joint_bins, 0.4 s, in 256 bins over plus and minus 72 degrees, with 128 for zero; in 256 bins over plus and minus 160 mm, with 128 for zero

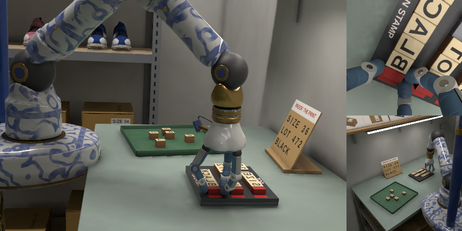R joints 26 41 -10 90 12 50 -41, 497 -274 36, 2 4 -100, 100 -3 2, 19, tips 0 -36 146, 7 4 146, -7 4 146. Torso joints 537. Base. Camera 259 -1115 372, 14 97 -21, 99 -14 5

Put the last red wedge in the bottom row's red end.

128 128 128 128 128 128 128 46 128 112 129 129 131 130 126 132 131 128 128 128 128
